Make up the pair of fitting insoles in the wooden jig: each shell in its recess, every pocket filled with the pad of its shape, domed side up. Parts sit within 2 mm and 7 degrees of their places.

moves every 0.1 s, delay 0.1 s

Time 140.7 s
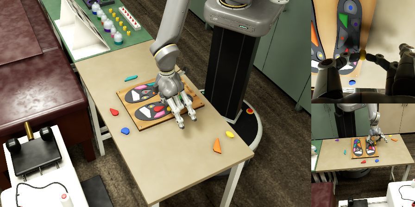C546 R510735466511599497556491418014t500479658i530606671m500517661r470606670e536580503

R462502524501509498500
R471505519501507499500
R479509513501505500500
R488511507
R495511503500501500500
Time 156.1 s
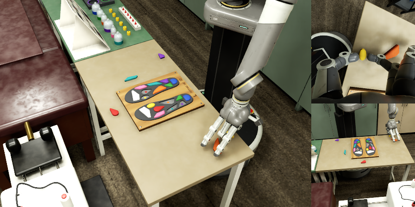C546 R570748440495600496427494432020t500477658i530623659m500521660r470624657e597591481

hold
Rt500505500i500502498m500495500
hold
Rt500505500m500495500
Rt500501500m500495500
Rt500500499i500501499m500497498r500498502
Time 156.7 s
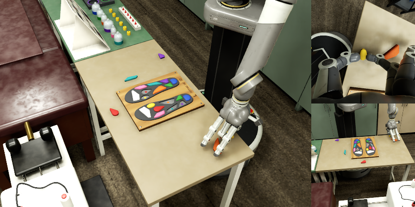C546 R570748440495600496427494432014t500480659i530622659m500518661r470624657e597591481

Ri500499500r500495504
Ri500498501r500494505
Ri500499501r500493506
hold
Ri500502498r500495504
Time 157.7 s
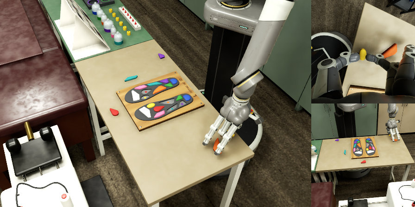C546 R570745441495600496427494432014t500479658i530616665m500517660r470612667e598589482

R476482515501516501500i500498501r500496503
R466484521501522500500i500497502m500496498r500496502
R456488527502527500500t500503498i500495503
R450491530502530501500e489499499
R448495531502532501500e487503496
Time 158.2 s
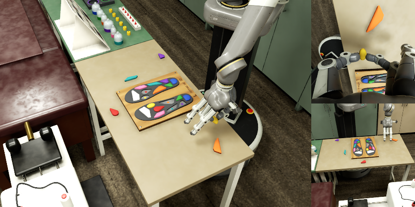C546 R552736452494600500406494465014t500480658i530609669m500517660r470605671e595583487

R447498531502533500500i500497502e482507493
R446500532502533500500e478510490
R447500532502533500500e475511489
R448500532502533500500e473513489
R447500532502533500500e470516490
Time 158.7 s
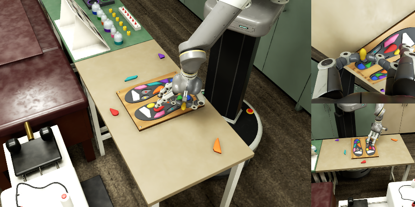C546 R526735467496600506403494522014t500480658i530606671m500517660r470605671e584586483

R446500532502533500500
R446500532502533499500
R450500530501530499500
R457502526501526500500
R467505520501520500500
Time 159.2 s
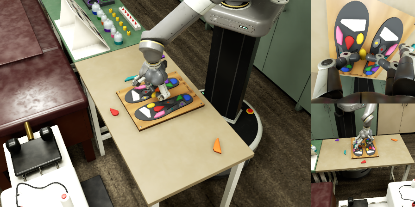C546 R494735486504599510438494579014t500480658i530606671m500517660r470605671e564596478

R477509514500514500500
R486511509500509500500
R495510503
R500508500
R500506499
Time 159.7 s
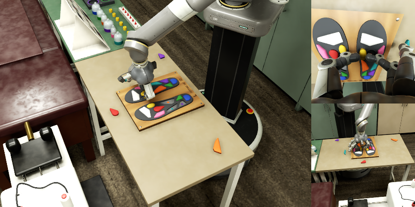C546 R485740492507599510455494589014t500480658i530606671m500517660r470605671e553604477

R500504500
R500502500
hold
R500501500
hold
hold
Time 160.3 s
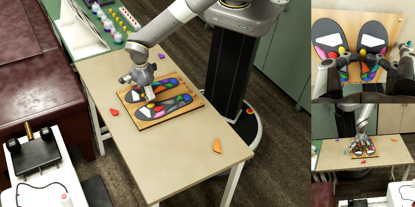C546 R485742491506599510455494589014t500480658i530606671m500517660r470605671e553605476

hold
R501503501501500499500
R501506501
R500506500501500499500
hold
R499501500
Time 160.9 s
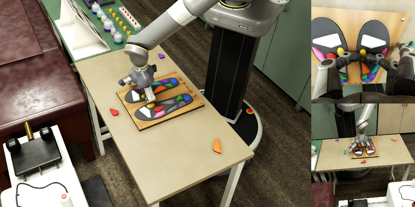C546 R486744491507599511454493589014t500480658i530606671m500517660r470605671e552607476

R499502500499500501500
R500503500497500505500
R501502500496500509500t500502499
R502500500497500507500t500501500m500499500
Rt500499500m500501500
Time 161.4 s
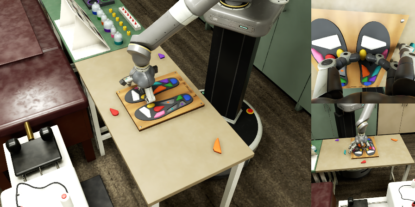C546 R485745491503600509455493589014t500480658i530606671m500517660r470605671e553605476

Rt500498500m500503500
Rt500496500m500504500
Rt500497500i500506496r500506496
Ri500512491r500512492
Ri500515489r500513492
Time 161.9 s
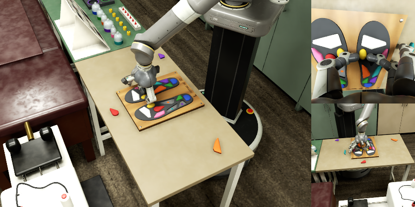C546 R486745491498600507455493589020t500477658i530606671m500520661r470606670e554604476

Ri500511492r500509494
Rr500505496
Rr500502498
hold
Rt500501500
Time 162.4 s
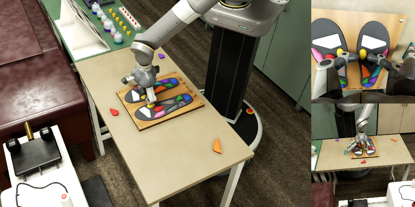C546 R485745491498600507455493589021t500476658i530621660m500521661r470619662e554604476

R500499500i500503497m500499499r500505496
R500492500t500503499i500502498m500496498r500503498
R499483502t500505498i500496503m500491496r500496503
R496479509t500507496i500492506m500488494r500493506
R491481518t500501500i500502498m500499500r500501499
R485487528500501500500t500499502m500505503r500506495e487491510
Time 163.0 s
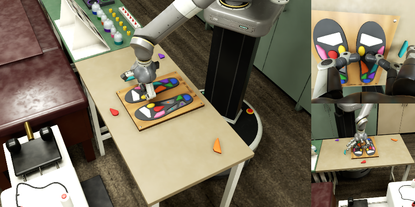C546 R485739493498600507455493589009t500481656i530619661m500513657r470619662e555600478

R481493536500501500500r500506495e479495511
R479497543499502500500e471496514
R477500546t500499500
R479503543500501501500
R482506535500501501500
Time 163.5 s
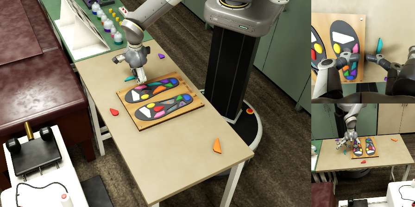C546 R474735513498600506457494590015t500480658i530624657m500518660r470625657e542597486

R487509526
R491510517500501500500
R496510508
R500509502
R500505500
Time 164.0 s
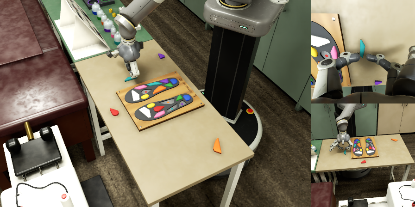C546 R468740526498600505458494591015t500480658i530624657m500518660r470625657e530600491

R500502500
hold
hold
R500500499
hold
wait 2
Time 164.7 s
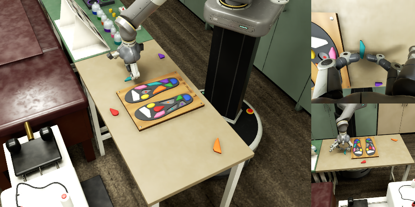C546 R468741526498600506458494591015t500480658i530624657m500518660r470625657e530601491

R500507500
R500514500500501501500
R500514500
R500511501500500500500
R500507500
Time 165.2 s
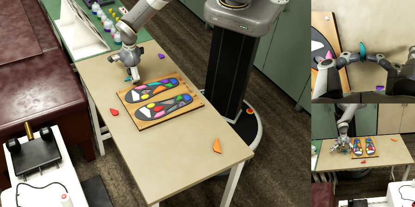C546 R468746526497600506459494591015t500480658i530624657m500518660r470625657e528604490

R500504500
hold
hold
Rt500504500m500496500
Rt500505500m500495500
hold
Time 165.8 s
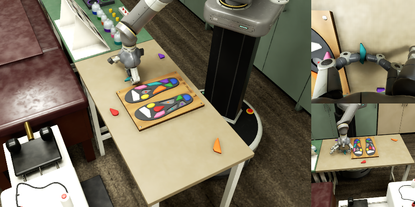C546 R468748526497600506459494591014t500480658i530624657m500518660r470625657e527605490

Rt500504500m500495500
Rt500500499i500500501m500498499r500499501
Ri500497503m500497498r500497503
Ri500495505r500495504
Rt500502499i500493506m500497498r500495504
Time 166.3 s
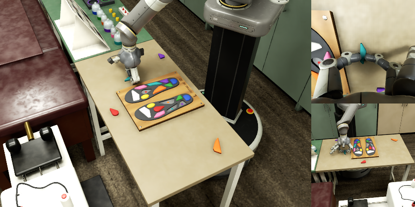C546 R468748526497600506459494591009t500482658i530623658m500514660r470623658e527605490

Ri500494505m500497499
Ri500498502r500495504
Ri500498502r500494504
R500499500i500498501r500494504
R500492500t500503499i500498501m500496498r500494504
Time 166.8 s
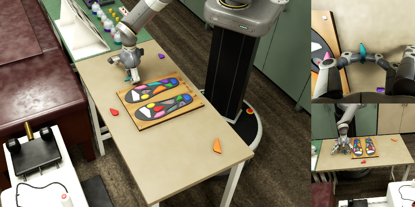C546 R468748526497600506459494591008t500482658i530618663m500514660r470615665e527605490

R501484499500499500500i500499501r500495504
R504480496500493500500i500502499r500494504
R507480492500485500500r500495503
R511483487500475499500i500501499
R515486483501467499500r500498501
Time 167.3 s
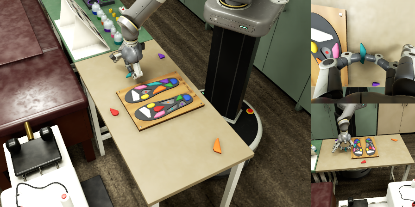C546 R470739523496600505444494583008t500483658i530614666m500514660r470607670e531597492

R519490480501462499500i500499501
R520493478501459499500i500497502
R520497477501457499500e509481510
R520499477501457499500i500499500e507484511
R521500477500457499500i500499501e504485512
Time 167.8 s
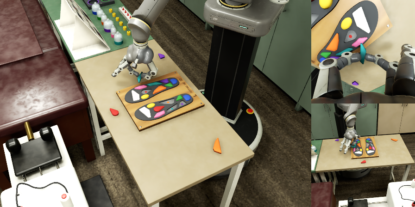C546 R481735511494600503402494520008t500483658i530611668m500514660r470606670e538585497

R521500477500457499500i500497501e502486513
R521500478501457499500e501488512
R520500477501457500500i500499500e501490511
R520500477500457500500i500497502e500491510
R521500478500457499500
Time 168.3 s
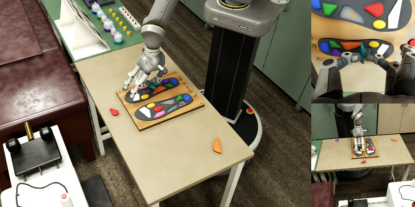C546 R492735499493600500420495440008t500483658i530609669m500514660r470606670e539578504

R520500477500457500500
R520500477500458500500
R521500477500458500500
R520500478500457500500
R520500478500457500500
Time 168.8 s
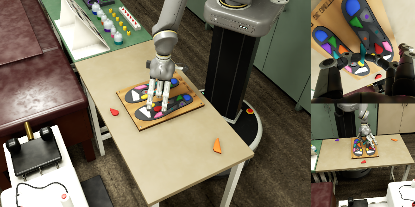C546 R504735486496600495491495401008t500483658i530605671m500514660r470606670e539575507

R520500478500458500500
R518501480500463500500
R514503483499469500500
R510507488499477500500
R507510492500485500500
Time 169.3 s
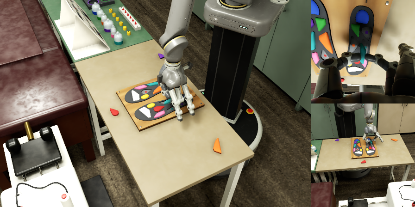C546 R513736475499600493559495419008t500483658i530605671m500514660r470606670e538575508

R504511496500493500500
R501510499
R500508500
R500505500
R500503500
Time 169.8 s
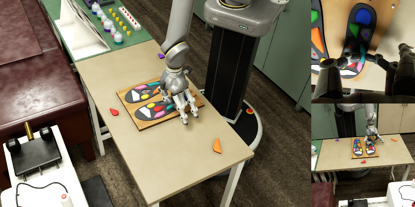C546 R515741474500600494566495425008t500483658i530605671m500514660r470606670e535579505

hold
hold
hold
hold
R500503500500500502500
R499505500
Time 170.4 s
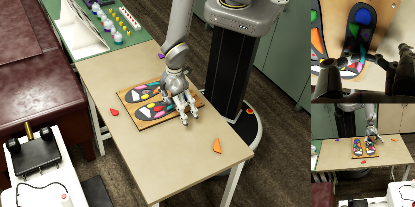C546 R515742474500600493566495425008t500483658i530605671m500514660r470606670e535580505

R500505500
R500503500500500501500
R501502501
R502501501501500500500
R500502501503500498500
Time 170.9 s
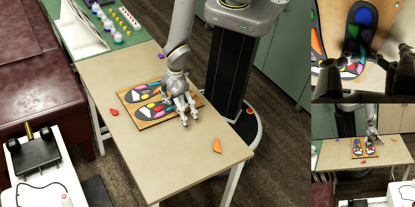C546 R515744474497600494566497425008t500483658i530605671m500514660r470606670e536581502

R499502500504500496500t500502499
R499502499503500496500t500501500m500499500
Rt500499500m500501500
Rt500498500m500502500
Rt500496500m500504500
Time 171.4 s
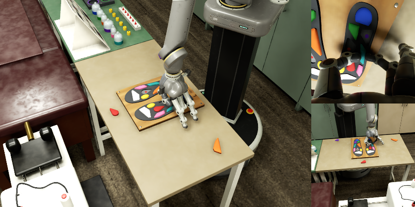C546 R515745474502600498566497425008t500483658i530605671m500515660r470606670e535583501

Rt500497500i500506496r500506496
Ri500513491r500512492
Ri500515489r500513491
Ri500513490r500511492
Ri500508493r500508494
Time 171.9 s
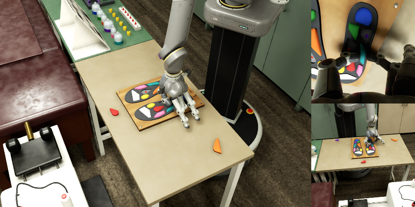C546 R515745474502600498566497425015t500480658i530617663m500518660r470617663e535583501

Ri500505496r500506495
hold
hold
R500491501t500494500m500506500r500503497e507493502
R499483501
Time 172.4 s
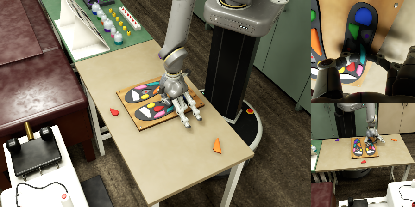C546 R515745474502600498566497425015t500479658i530624657m500518660r470621660e535583501

R492480499499505500500
R481481499499510500500
R469487498500516499500
R460493498499521499500r500504496
R453498497499526499500
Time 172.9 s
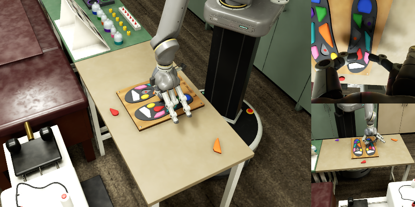C546 R507736474502600497554496416027t500474658i530624657m500524661r470622660e537578506

R448499498499528500500
R447500497498528500500r500503497
R447500497498529500500
R446500498498529500500
R448500497498528501500e488520492
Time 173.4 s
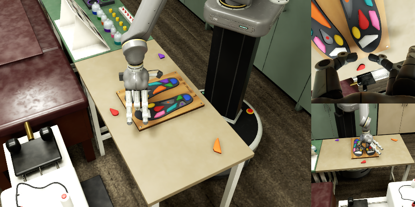C546 R476735471500600493498493400027t500473658i530624657m500524661r470621660e528585505

R454502497498525501500r500503497e490520491
R462506497498520501500
R472510499499515501500
R481511500499510501500r500503497
R491510500
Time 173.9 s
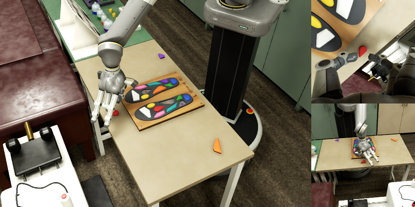C546 R454738470497600492460491409027t500473658i530624657m500524661r470620661e521597501

R498508500500501501500
R501506499500500501500r500503497
hold
Rr500503497
R500500501r500507494
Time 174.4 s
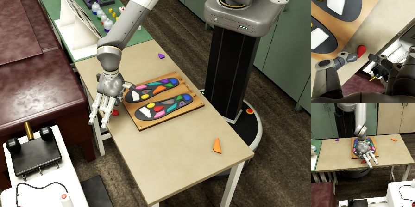C546 R453741470496600491458490410027t500473658i530624657m500524661r470618663e519600500

hold
hold
R500507500
R500513500
R500514500
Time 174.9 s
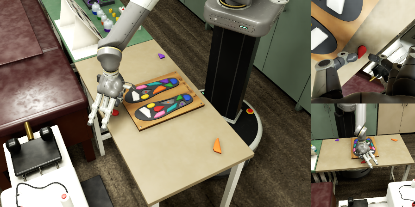C546 R453743470496600491458490410027t500473658i530624657m500524661r470624657e519601500

R500511500
R500507500
R500504500
hold
hold
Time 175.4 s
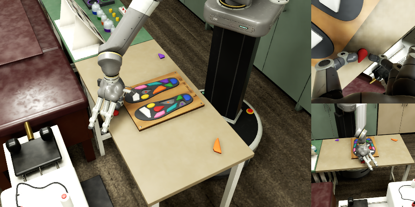C546 R453748470496600491458490410027t500473658i530624657m500524661r470625657e517605499

Rt500504500m500495500
Rt500505500
Rm500494500
Rt500504500m500494499
Rt500499499m500497498r500499500
Rt500500499i500495504r500497503
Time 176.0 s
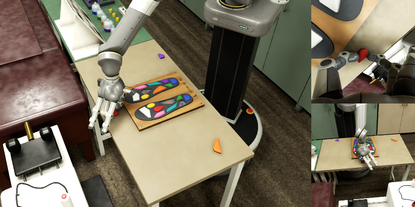C546 R453748470496600491458490410020t500477658i530624657m500520661r470625657e517605499

Ri500494505r500496504
Rt500502499i500493506m500497499r500493506
Ri500493505r500496503
Rr500497502
Rr500497502
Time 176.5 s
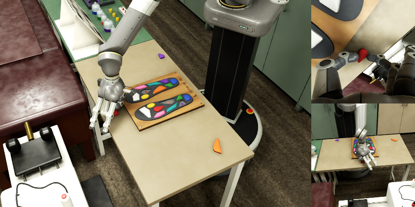C546 R453748470496600491458490410020t500476658i530617663m500519660r470618663e517605499

R500499500i500498501m500496498r500495504
R500492501t500503499i500497503r500493505
R501484501500501500500i500495504r500494504
R504480504500507500500i500494504
R508480507500514499500i500497502r500495503
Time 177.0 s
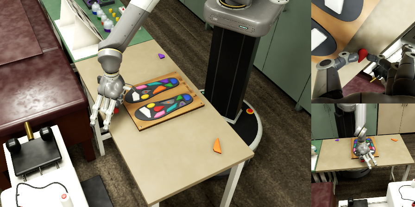C546 R453745470496600491457490410019t500476658i530612667m500519660r470611667e518602500

R514483512499522499500i500497501
R517486516499529499500i500498501r500496502
R521489519499534499500e524484492
R523493521499538499500
R524497521499539499500
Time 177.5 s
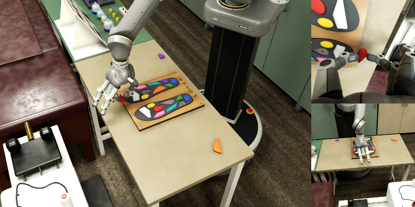C546 R461736478493599492421489439019t500476658i530606670m500519660r470606670e528592499

R523499522499539499500
R523500522499539499500
R524501521499539499500
R524501521498539500500
R523500521498538500500
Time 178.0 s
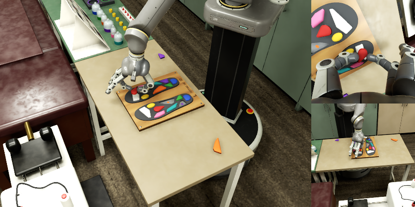C546 R475735491489599496402490519019t500476658i530606671m500519660r470605670e540587495

R521501519499534500500
R517503515500528500500e517504487
R512507511500520500500e510507488
R508511507500513500500
R504512504500506500500
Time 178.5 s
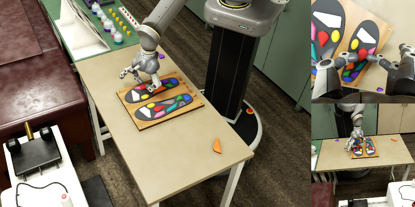C546 R484737500487599500426491567019t500476658i530606671m500519660r470605670e548586490

R502511501
R500507500
R500505500
R500503500
hold
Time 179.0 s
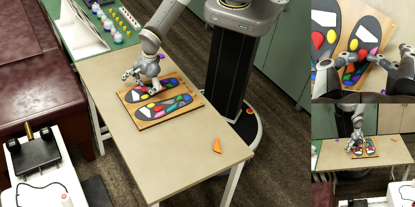C546 R485742500488599501428491569019t500476658i530606671m500519660r470605670e546589489

hold
R500500500
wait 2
R501503501503502502500
R501505501506503503500
R500505499
R500503499
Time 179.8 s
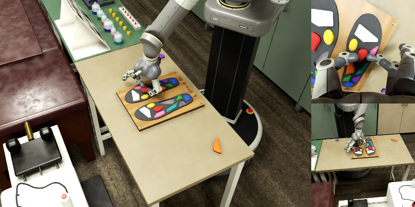C546 R485743500485599506430485570019t500476658i530606671m500519660r470605670e549592485

R500501502
R501501501501500500500
R501502499504500497500
R499502499506500494500t500502499m500497499
R499501499504500495500t500501500m500499500
